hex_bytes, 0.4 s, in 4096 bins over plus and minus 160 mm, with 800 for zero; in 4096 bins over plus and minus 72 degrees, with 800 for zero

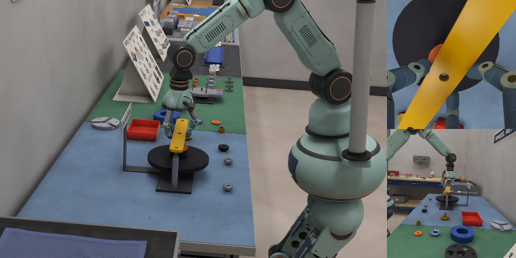R -16 648 1657, -1 100 -1, -100 -1 6, 44, tips 0 -36 147, 23 15 145, -22 15 145. Base. Camera 1648, 2 36 93, 100 -6 0

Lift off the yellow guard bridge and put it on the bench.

8067886B0800800800CBD8008008008187F680B7E27EB80B800800800
